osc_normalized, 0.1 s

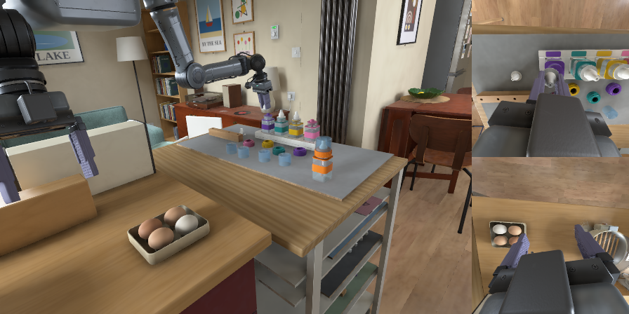R 386 -342 279, 33 -9 -94, -2 -100 9, 94. L 200 700 169, 8 18 -98, 91 -41 -1, 24. Base. Camera 805 -491 436, -52 77 -37, 84 53 -7

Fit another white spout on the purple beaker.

[0.000, 0.000, 0.000, 0.000, 0.000, 0.000, -1.00, 0.019, -0.006, -0.011, 0.000, 0.000, 0.000, 0.57, 0.000, 0.000, 0.000]
